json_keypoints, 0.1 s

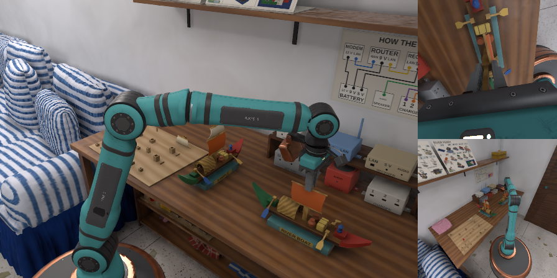R 531 -582 978, 1 0 -100, -100 -5 -1, 19. Base. Camera -299 -938 1609, 63 61 -48, 69 -73 -1
{"arm": {"points": [530.1, -581.7, 1098.2, 551.1, -581.2, 978.4, 511.9, -583.2, 978.0]}, "base": [0.0, 0.0, 0.000]}

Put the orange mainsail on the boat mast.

{"arm": {"points": [530.2, -582.1, 1096.7, 556.2, -581.3, 976.9, 507.0, -583.8, 976.4]}, "base": [0.0, 0.2, 0.000]}
